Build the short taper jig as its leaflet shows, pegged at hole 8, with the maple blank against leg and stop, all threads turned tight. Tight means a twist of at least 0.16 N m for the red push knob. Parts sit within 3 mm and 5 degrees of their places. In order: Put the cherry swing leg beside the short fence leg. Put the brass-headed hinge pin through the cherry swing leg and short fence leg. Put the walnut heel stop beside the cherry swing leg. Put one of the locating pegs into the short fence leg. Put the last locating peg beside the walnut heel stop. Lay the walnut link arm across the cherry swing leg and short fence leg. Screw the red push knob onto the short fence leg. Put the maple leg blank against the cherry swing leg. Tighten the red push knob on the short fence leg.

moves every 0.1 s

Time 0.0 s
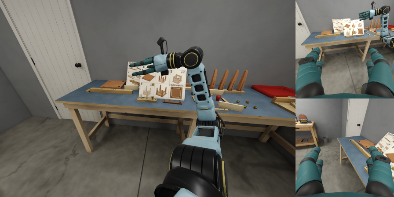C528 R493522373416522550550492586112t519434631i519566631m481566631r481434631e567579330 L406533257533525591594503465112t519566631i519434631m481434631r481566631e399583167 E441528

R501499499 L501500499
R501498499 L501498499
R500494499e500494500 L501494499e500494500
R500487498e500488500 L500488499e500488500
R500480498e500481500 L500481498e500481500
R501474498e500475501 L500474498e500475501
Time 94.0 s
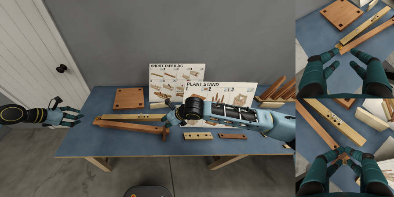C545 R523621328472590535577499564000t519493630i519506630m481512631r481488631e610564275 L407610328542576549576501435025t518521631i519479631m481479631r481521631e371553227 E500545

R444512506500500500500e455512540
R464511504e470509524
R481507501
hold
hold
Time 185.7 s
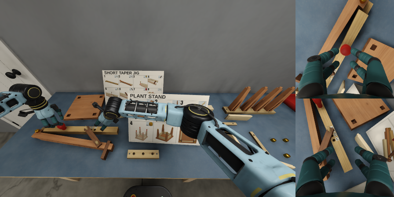C545 R439620329451584525543498590049t519466631i519532631m481535631r481466631e540572297 L372623329495600497453500588026t519521631i519479631m481479631r481521631e374556255 E500545

R509424504500496493500e494458508 L517485500494452507500
R517425509500495492500 L517488500493451506500
R524428513501495492500 L517488500493451505500
R534435519501495492500 L517490499492451504500
R543442524501495492500 L518490499491451503500
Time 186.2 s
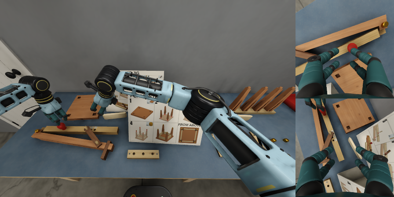C545 R446593333458588523537493593052t519466631i519534631m481534631r481466631e542557299 L378618329493599484409500541026t519521631i519479631m481479631r481521631e376555261 E500545

R552454529501495491500 L517492499491451502500
R558464534501495491500 L517492499491451501500
R563475535501495491500 L516493499491451500500
R566482535501495491500e531487503 L516493499491452498500e506498511
R569489533502495490500e533490502 L515493499492452497500
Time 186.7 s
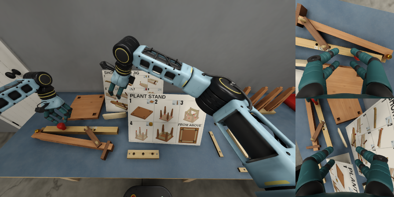C545 R467579345467592522529488595052t519466631i519534631m481534631r481466631e552550301 L385615328507596472403500476026t519521631i519479631m481479631r481521631e379556267 E500545

R571494531502495490500e534493501 L515492499492452496500
R573498528502495490500e537496499 L515493498493451495500
R574501525502495490500 L515493498493451494500
R575504522502495490500 L515493497494451493500
R576506519502496490500 L515493497495451492500
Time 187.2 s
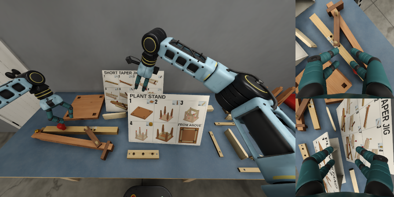C545 R495578356477595522521482596052t519466631i519534631m481534631r481466631e567548300 L391613328531592475438500422026t519521631i519479631m481479631r481521631e378555265 E500545

R577508517502496491500 L516494496496451491500
R576509515503496491500 L516493496498451490500
R576511513503495491500e540503488 L517493496499451490500
R576512512503495491500e538502487 L518493496500451490500
R576513510502495491500e538502484 L519493496501451490500
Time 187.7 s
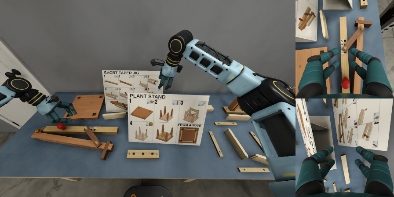C545 R524582363487596525512477597052t519466631i519534631m481534631r481466631e583550296 L397611328550586500499501400026t519521631i519479631m481479631r481521631e373555251 E500545

R577514509502496492500 L520494495502451490500e493493450
R576516508503496492500 L522495495504451490500
R576519508503496492500 L523497495505452491500
R574521508503496493500 L522499496505457492500
R573525507502497493500e528508479 L519502496505464494500
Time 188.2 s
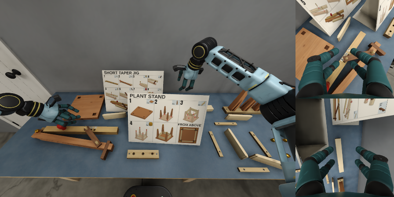C545 R554588366495596527504473596052t519466631i519534631m481534631r481466631e597553289 L405609328548580536560501420026t519521631i519479631m481479631r481521631e370552233 E500545

R571530507502497494500e525509480 L513502497504476495500
R568536507502498495500e522510481
R564542506e518512484
R559547506501499498500
R553554505
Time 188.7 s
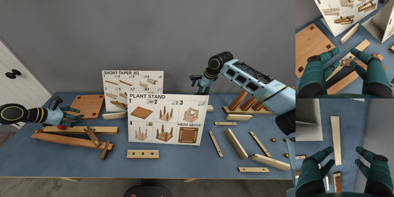C545 R579603369500596529499471596052t519466631i519534631m481534631r481466631e606557281 L407610328542577548575500434026t519521631i519479631m481479631r481521631e371550228 E500545

R547560504
R537565503
R529568502
R519565501
R512557500
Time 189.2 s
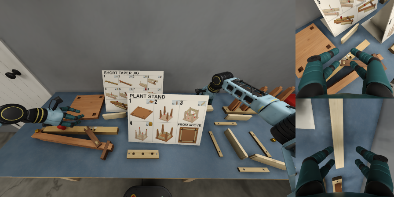C545 R594627371500596529499471596052t519466631i519534631m481534631r481466631e606566279 L407610328542577548575500434026t519521631i519479631m481479631r481521631e370550227 E500545

R505539499
hold
hold
hold
R500501499
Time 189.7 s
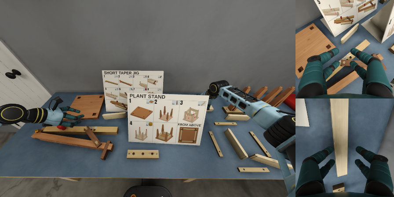C545 R595637371500596529499471596052t519466631i519534631m481534631r481466631e604570280 L407610328542577548575500434026t519521631i519479631m481479631r481521631e371550227 E500545

hold
R500502499
R499510499
R499520499e494505504
R499528499
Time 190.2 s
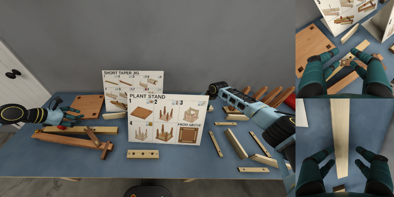C545 R595640371500596529499471596052t519466631i519534631m481534631r481466631e604571280 L407610328542577548575500434026t519521631i519479631m481479631r481521631e371550228 E500545

R499529499
R499522498
hold
hold
Rt500505500i500495500m500495500r500505500
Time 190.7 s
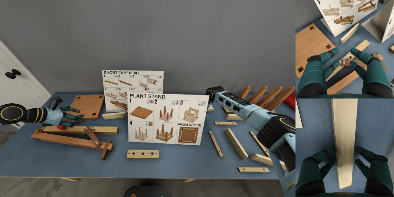C545 R595647371500596529499471596051t519467631i519534631m481534631r481467631e602573281 L407610328542577548575500434026t519521631i519479631m481479631r481521631e371550228 E500545

Rt500505500r500505500
Rt500505500i500495500m500495500r500505500
Rt500505500i500495500m500495500r500505500
Rt500505500i500494500m500495500r500505500
Rt500502500i500499500m500499500r500505500
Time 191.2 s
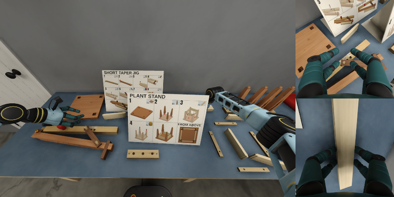C545 R595648371500596529499471596039t519473631i519529632m481529631r481473631e601573281 L407610328542577548575500434026t519521631i519479631m481479631r481521631e371550228 E500545

Rt500504499i500493498m500494499r500506499
Rt500510497i500483495m500483495r500516495
Rt500516495i500473491m500473491r500525491
Rt500517494i500472490m500473490r500526490
Rt500516495m500474491r500525491
Ri500474491
hold
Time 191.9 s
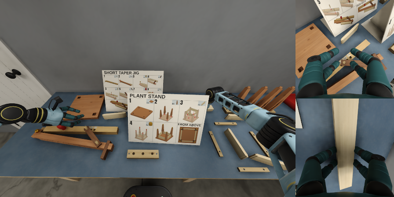C545 R595648370500596529499471596036t519475630i519527631m481527631r481475631e601573281 L407610328542577548575500434026t519521631i519479631m481479631r481521631e371550228 E500545

hold
R501494500
R501486500
R500469500
R500453499
R499439497
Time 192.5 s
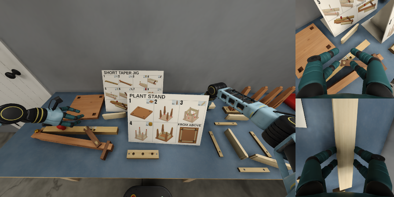C545 R595639371500596530499470596035t519475630i519527631m481527631r481475631e603571280 L407610328542577548575500434026t519521631i519479631m481479631r481521631e370550227 E500545

R498430496
R495426495500501500500e511473496
R492425493499502500500e508472498
R488426490499503501500e507473497
R483427486499504501500
